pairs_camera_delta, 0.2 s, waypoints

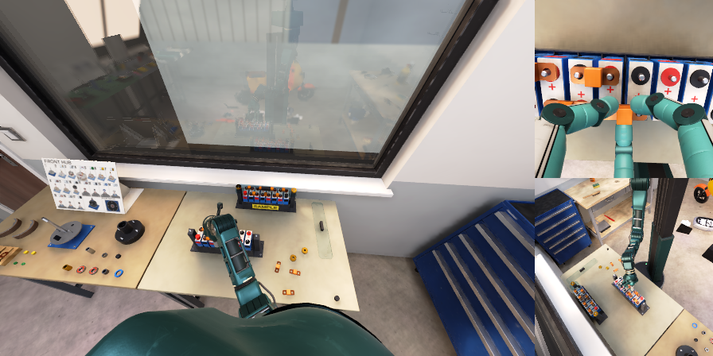R -199 258 783, 1 58 81, 85 43 -31, 17, tips 0 -15 152, 14 8 152, -16 9 151. Base. Head 34 46. Camera 1731, 0 -70 -72

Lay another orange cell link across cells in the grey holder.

position x=+0 y=+2 z=+3 rotation rx=+0.0 ry=+0.0 rz=+0.0 grip=-15 thumb thumb_x=-1 thumb_y=+7 thumb_z=-3 index index_x=-8 index_y=+0 index_z=-3 middle middle_x=+10 middle_y=-8 middle_z=-6 | base forward=+0 left=+0 turn_left=+0.0
